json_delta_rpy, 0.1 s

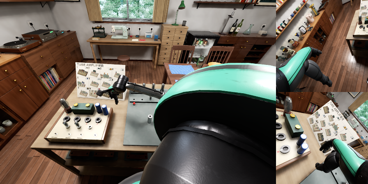R 475 -335 180, 3 -1 -100, 95 -30 3, 46, tips 15 16 125, 24 77 125, 6 77 126, -10 40 66, -22 39 59. L 311 413 494, 0 0 -100, -100 0 0, 96, tips 15 12 123, 21 -106 124, 4 -106 125, -13 -107 122, -28 -104 102. Base. Head -50 40. Camera 64 -65 660, 47 -58 -66, -77 -64 2

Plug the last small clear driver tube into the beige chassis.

{"right": {"position": {"x": -8.0, "y": -22.2, "z": -1.7}}}
